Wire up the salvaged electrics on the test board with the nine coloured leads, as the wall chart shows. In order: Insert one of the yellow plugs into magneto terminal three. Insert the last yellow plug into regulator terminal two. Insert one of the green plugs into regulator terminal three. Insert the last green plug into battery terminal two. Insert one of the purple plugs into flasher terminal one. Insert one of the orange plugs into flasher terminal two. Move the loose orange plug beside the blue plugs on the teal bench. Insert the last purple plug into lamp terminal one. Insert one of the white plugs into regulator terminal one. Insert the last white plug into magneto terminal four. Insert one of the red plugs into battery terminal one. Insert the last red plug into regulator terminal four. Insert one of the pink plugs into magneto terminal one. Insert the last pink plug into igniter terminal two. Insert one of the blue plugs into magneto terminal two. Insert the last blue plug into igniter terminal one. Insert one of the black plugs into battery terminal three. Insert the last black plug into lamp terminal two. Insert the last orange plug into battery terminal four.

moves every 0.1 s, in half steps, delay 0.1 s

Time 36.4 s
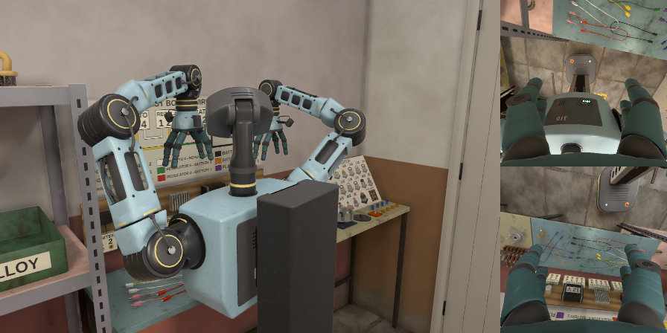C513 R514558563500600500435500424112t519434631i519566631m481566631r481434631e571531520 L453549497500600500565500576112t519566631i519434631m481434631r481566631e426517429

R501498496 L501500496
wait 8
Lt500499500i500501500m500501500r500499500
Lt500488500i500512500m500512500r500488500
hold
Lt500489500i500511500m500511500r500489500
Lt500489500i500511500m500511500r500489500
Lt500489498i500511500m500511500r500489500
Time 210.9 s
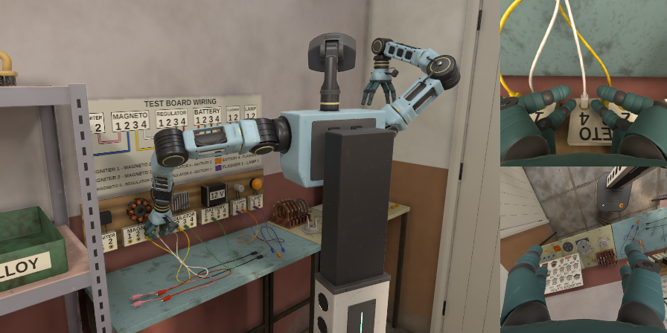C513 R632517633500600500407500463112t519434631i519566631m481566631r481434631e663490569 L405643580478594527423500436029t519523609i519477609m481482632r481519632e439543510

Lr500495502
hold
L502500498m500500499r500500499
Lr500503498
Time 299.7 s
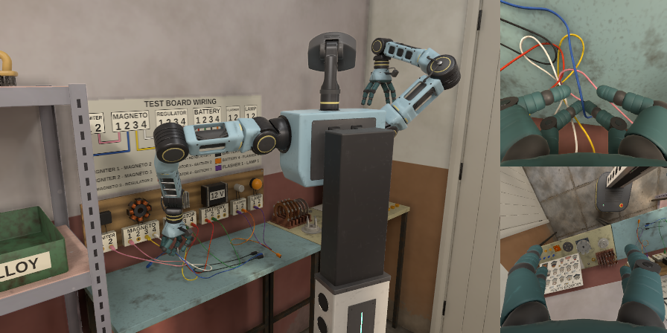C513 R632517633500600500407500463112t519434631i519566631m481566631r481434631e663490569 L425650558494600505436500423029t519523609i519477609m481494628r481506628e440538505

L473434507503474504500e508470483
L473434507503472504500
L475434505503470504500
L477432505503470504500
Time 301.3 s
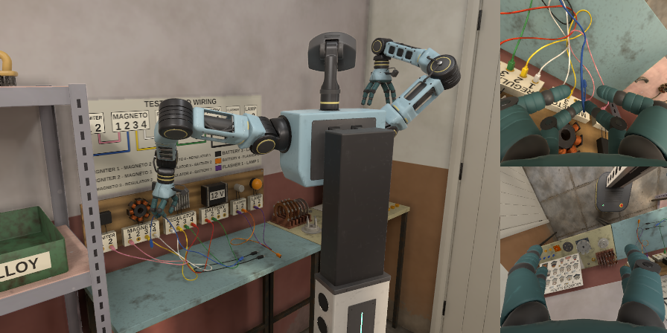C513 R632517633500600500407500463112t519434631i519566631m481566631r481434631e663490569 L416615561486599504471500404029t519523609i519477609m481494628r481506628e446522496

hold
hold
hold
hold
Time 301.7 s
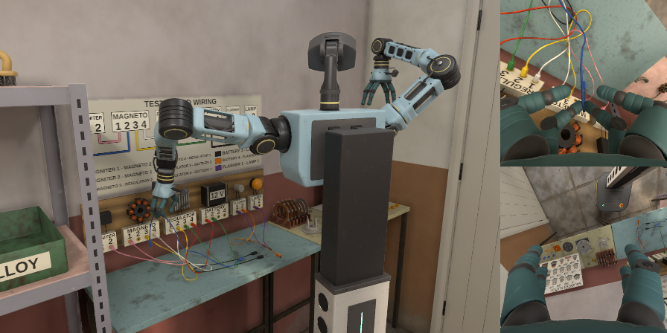C513 R632517633500600500407500463112t519434631i519566631m481566631r481434631e663490569 L416615560486599504471500404029t519523609i519477609m481494628r481506628e446522496

hold
L509498491500498500500
L518498482500494500500
L533496464500486500500
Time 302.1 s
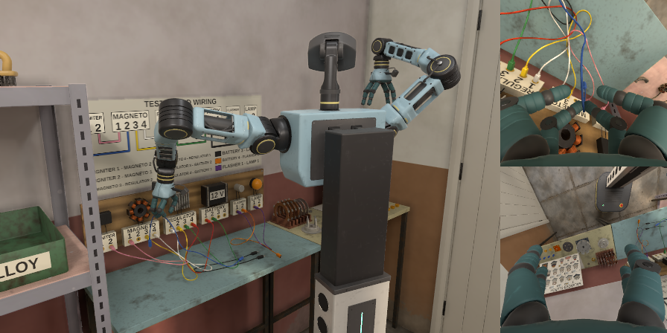C513 R632517633500600500407500463112t519434631i519566631m481566631r481434631e663490569 L416615560486599504472500404029t519523609i519477609m481494628r481506628e446521496

L545496449498478500500
L555496436496466499500
L562496427494456497500
L562496425492446497500e536462474
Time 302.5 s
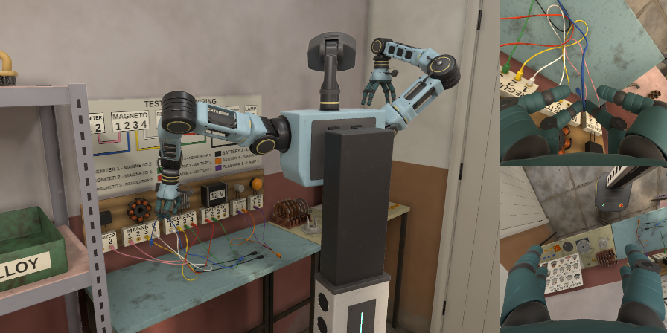C513 R632517633500600500407500463112t519434631i519566631m481566631r481434631e663490569 L423614552485599501484499401029t519523609i519477609m481494628r481506628e451514492

L558498423492442497500
L552498424491438495500
L548500423491434495500
L542500425491432493500
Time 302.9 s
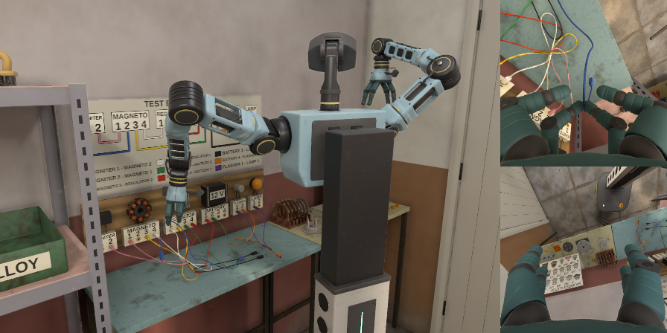C513 R632517633500600500407500463112t519434631i519566631m481566631r481434631e663490569 L432614540488599493516495401029t519523609i519477609m481494628r481506628e456509489

L538500422493432493500
L530500421493432493500
L521498418493434493500
L503496414493434493500
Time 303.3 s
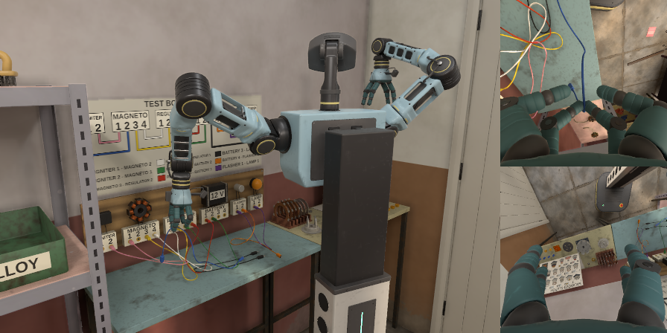C513 R632517633500600500407500463112t519434631i519566631m481566631r481434631e663490569 L438614528495599486551490414029t519523609i519477609m481494628r481506628e462504487

L485494411495436493500
L463492411495440491500e523498481
L446490415497444492500
L430488420497450494500
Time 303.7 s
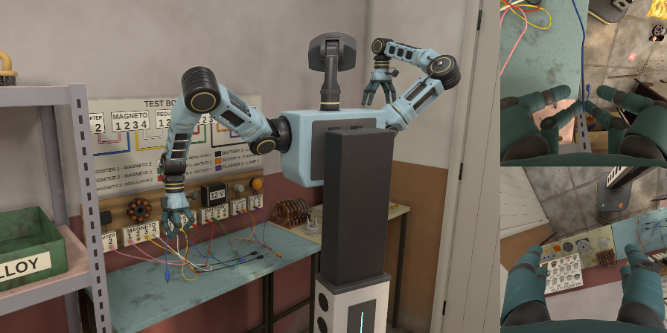C513 R632517633500600500407500463112t519434631i519566631m481566631r481434631e663490569 L435613514505598483576485437029t519523609i519477609m481494628r481506628e466503484

L421486427499458496500
L421486439498472498500
L430486451
L446490463
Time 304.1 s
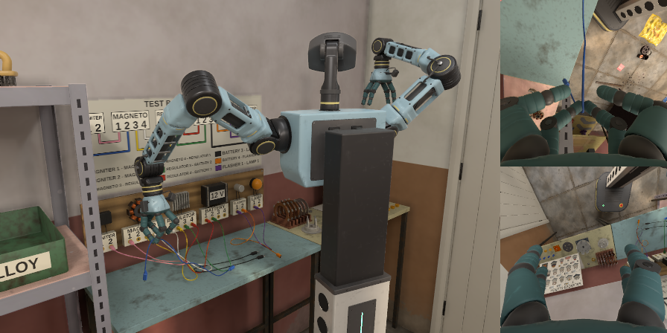C513 R632517633500600500407500463112t519434631i519566631m481566631r481434631e663490569 L423611503512598484588482455029t519523609i519477609m481494628r481506628e465506482

L463492475
L480496485
hold
L496498498
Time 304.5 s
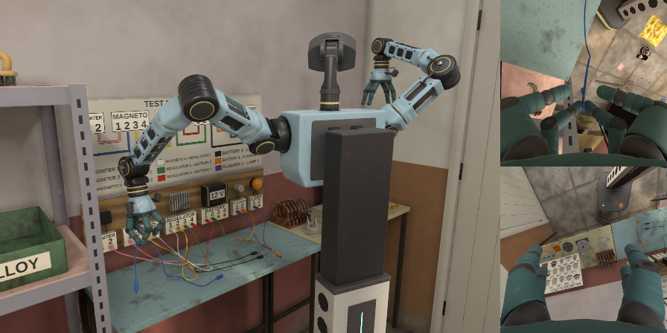C513 R632517633500600500407500463112t519434631i519566631m481566631r481434631e663490569 L417610498512598484588482456029t519523609i519477609m481494628r481506628e464507482

hold
L500498500
hold
hold
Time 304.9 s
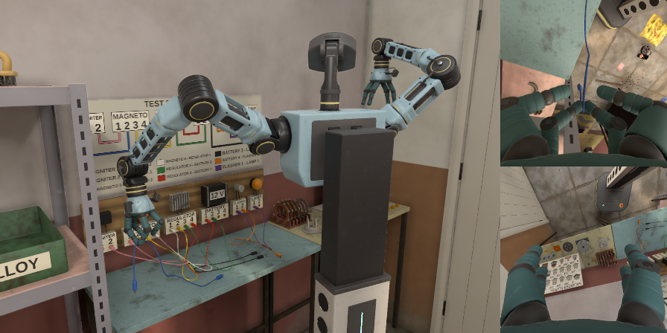C513 R632517633500600500407500463112t519434631i519566631m481566631r481434631e663490569 L417610498512598484588482456029t519523609i519477609m481494628r481506628e463507482

hold
hold
hold
hold
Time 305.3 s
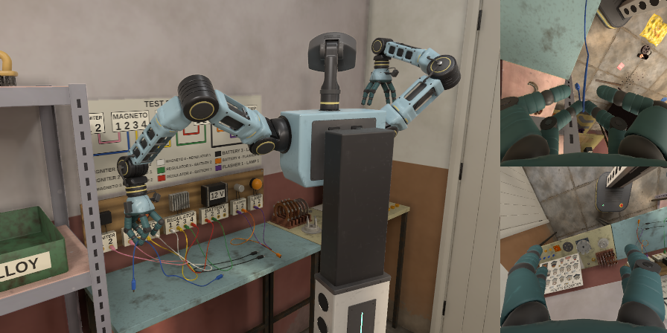C513 R632517633500600500407500463112t519434631i519566631m481566631r481434631e663490569 L417610498512598484588482456029t519523609i519477609m481494628r481506628e464507482

hold
hold
hold
hold
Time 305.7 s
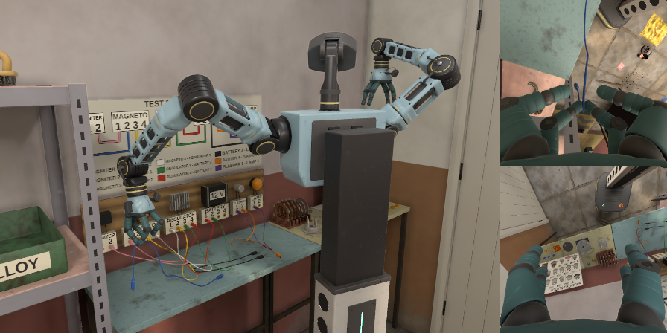C513 R632517633500600500407500463112t519434631i519566631m481566631r481434631e663490569 L417610498512598484588482456029t519523609i519477609m481494628r481506628e464507482

hold
L499504506
L495508511
L489516525500504502500
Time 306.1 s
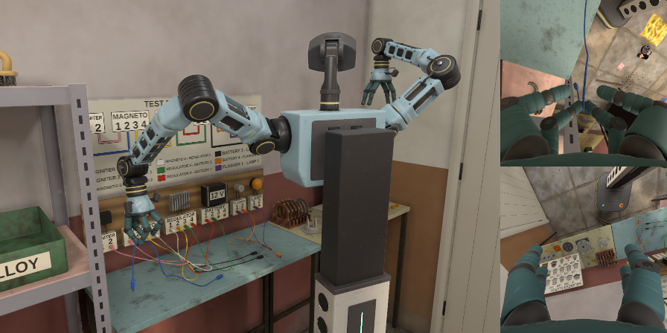C513 R632517633500600500407500463112t519434631i519566631m481566631r481434631e663490569 L417611499512598484588482456029t519523609i519477609m481494628r481506628e463508483

L484524534501506504500
L478532546501510506500
L475538553503514506500
L474542559503516508500
